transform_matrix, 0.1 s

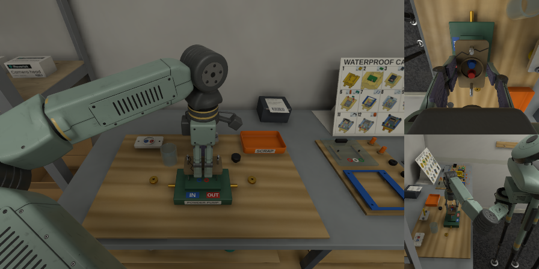R 587 -2 986, 0 0 -100, 100 0 0, 55. Base. Head 0 39. Camera 242 0 1357, 78 0 -63, 0 -100 0
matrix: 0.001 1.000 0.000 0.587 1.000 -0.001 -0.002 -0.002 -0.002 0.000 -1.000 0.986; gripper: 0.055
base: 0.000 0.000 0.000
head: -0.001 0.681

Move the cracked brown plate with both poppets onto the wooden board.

matrix: 0.002 1.000 -0.003 0.587 1.000 -0.002 0.000 -0.002 0.000 -0.003 -1.000 1.022; gripper: 0.046
